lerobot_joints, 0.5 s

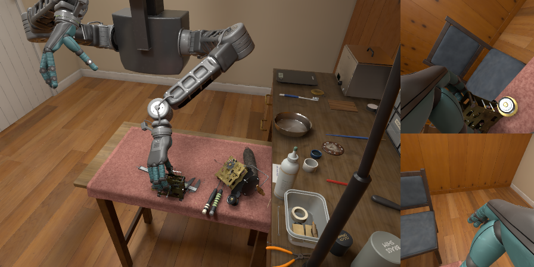R joints 110 15 -76 78 -110 94 -77, 612 22 1089, 16 42 -89, 83 -54 -11, 96, tips 15 -12 123, 21 106 124, 4 106 125, -13 107 122. L joints -64 141 45 98 48 -54 72, 662 281 778, 17 36 -92, -99 5 -16, 63, tips 15 -8 124, 21 -86 126, 4 -86 126, -12 -87 122. Torso joints 298. Camera 1176 514 1388, -77 -18 -61, -23 97 0
{"right_j1.pos": 109.8, "right_j2.pos": 15.1, "right_j3.pos": -75.7, "right_j4.pos": 78.0, "right_j5.pos": -109.9, "right_j6.pos": 93.9, "right_j7.pos": -76.8, "right_grip.pos": 100, "right_thumb_x.pos": 14.9, "right_thumb_y.pos": -12.0, "right_thumb_z.pos": 123.1, "right_index_x.pos": 21.1, "right_index_y.pos": 105.6, "right_index_z.pos": 124.2, "right_middle_x.pos": 3.9, "right_middle_y.pos": 106.3, "right_middle_z.pos": 125.3, "right_ring_x.pos": -12.6, "right_ring_y.pos": 106.7, "right_ring_z.pos": 121.6, "left_j1.pos": -64.0, "left_j2.pos": 141.2, "left_j3.pos": 44.8, "left_j4.pos": 97.9, "left_j5.pos": 48.2, "left_j6.pos": -54.1, "left_j7.pos": 71.9, "left_grip.pos": 66, "left_thumb_x.pos": 14.6, "left_thumb_y.pos": -7.9, "left_thumb_z.pos": 124.5, "left_index_x.pos": 21.0, "left_index_y.pos": -85.9, "left_index_z.pos": 125.6, "left_middle_x.pos": 4.1, "left_middle_y.pos": -86.0, "left_middle_z.pos": 125.6, "left_ring_x.pos": -12.5, "left_ring_y.pos": -86.9, "left_ring_z.pos": 121.6, "t1.pos": 297.7}

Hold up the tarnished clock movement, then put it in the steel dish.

{"right_j1.pos": 109.7, "right_j2.pos": 15.1, "right_j3.pos": -75.7, "right_j4.pos": 78.0, "right_j5.pos": -109.9, "right_j6.pos": 93.9, "right_j7.pos": -76.8, "right_grip.pos": 100, "right_thumb_x.pos": 14.9, "right_thumb_y.pos": -12.0, "right_thumb_z.pos": 123.1, "right_index_x.pos": 21.1, "right_index_y.pos": 105.6, "right_index_z.pos": 124.3, "right_middle_x.pos": 3.9, "right_middle_y.pos": 106.3, "right_middle_z.pos": 125.3, "right_ring_x.pos": -12.6, "right_ring_y.pos": 106.7, "right_ring_z.pos": 121.6, "left_j1.pos": -64.0, "left_j2.pos": 141.2, "left_j3.pos": 44.8, "left_j4.pos": 97.9, "left_j5.pos": 48.2, "left_j6.pos": -54.1, "left_j7.pos": 71.9, "left_grip.pos": 51, "left_thumb_x.pos": 14.7, "left_thumb_y.pos": -15.1, "left_thumb_z.pos": 124.5, "left_index_x.pos": 21.0, "left_index_y.pos": -78.1, "left_index_z.pos": 125.6, "left_middle_x.pos": 4.1, "left_middle_y.pos": -77.4, "left_middle_z.pos": 125.6, "left_ring_x.pos": -12.4, "left_ring_y.pos": -78.2, "left_ring_z.pos": 121.6, "t1.pos": 297.7}
